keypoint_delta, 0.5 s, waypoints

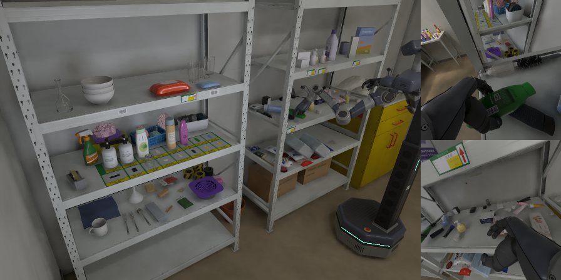R 1297 730 2305, -74 60 -31, -40 -2 92, 43, tips 15 19 124, 23 76 125, 6 77 125, -10 40 65, -21 39 59. L 682 872 2089, -16 92 37, 72 -15 67, 51, tips 15 -12 125, 23 -78 125, 7 -77 125, -10 -43 56, -22 -41 51. Base. Camera 942, 0 47 88, 100 0 0

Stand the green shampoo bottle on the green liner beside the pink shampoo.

R501500500502500494496500508t500495500i500503500m500502500r500500501l500500501 L584484511537471523542481576t504459489i498521495m499520494r500499500l501501501 B500500500
